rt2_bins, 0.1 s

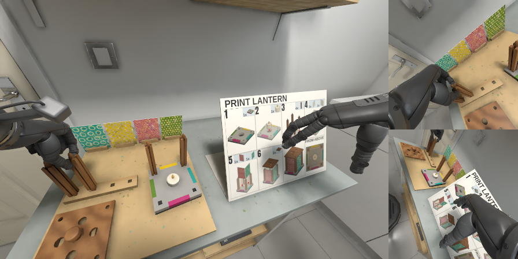R 356 -318 207, 0 0 -100, 71 71 0, 96, tips 15 -12 123, 21 106 124, 4 106 125, -13 107 122, -28 104 102. L 467 224 145, 1 0 -100, -99 -12 -1, 2, tips 15 -35 124, 16 -62 125, 6 -44 67, -10 -41 59, -21 -40 54. Base. Head -10 21. Camera 214 -17 396, 80 -17 -58, -18 -98 4

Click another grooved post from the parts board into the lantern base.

0 128 128 128 128 128 128 0 128 128 128 128 128 128 128 128 128 128 128 128 128 128 128 128 128 131 128 128 128 255 128 128 128 128 128 128 128 128 127 128 127 127 128 128 127 128 128 128 128 128
